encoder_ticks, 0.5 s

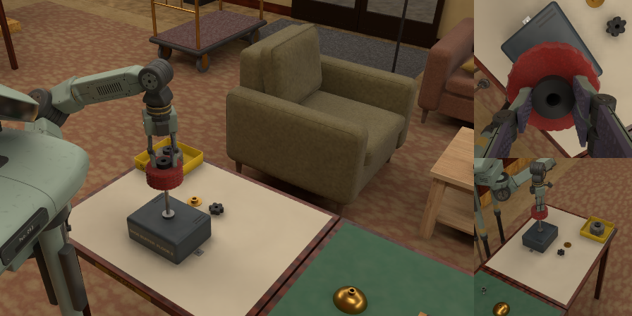R joints -33 113 56 112 54 109 -125, 532 -181 285, 0 0 -100, 54 -84 0, 40. Torso joints 615. Base. Camera -506 -698 1047, 80 24 -55, 29 -96 1
1670,3333,2688,3318,2665,3293,629,40,615,0,0,2048

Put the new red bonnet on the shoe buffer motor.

1666,3324,2699,3335,2674,3279,627,1,615,0,0,2048
